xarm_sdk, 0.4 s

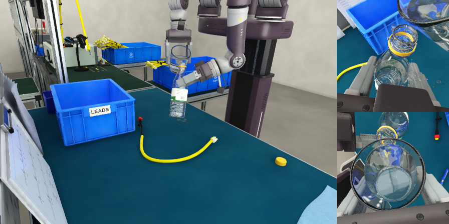R 446 59 244, 4 12 -99, 94 -34 -1, 79. L 490 141 172, 75 -48 -46, -65 -65 -38, 57. Camera 1021 817 425, -53 -75 -40, -83 56 3
right.set_servo_cartesian([446.0, 59.0, 244.1, -179.6, -7.4, 70.2])
right.set_gripper_position(712)
left.set_servo_cartesian([490.3, 141.1, 171.8, -140.0, -53.5, -78.9])
left.set_gripper_position(519)

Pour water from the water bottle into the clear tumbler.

right.set_servo_cartesian([446.0, 60.0, 248.0, -180.0, -4.1, 70.2])
right.set_gripper_position(620)
left.set_servo_cartesian([489.8, 141.0, 172.5, -139.7, -53.4, -79.2])
left.set_gripper_position(403)
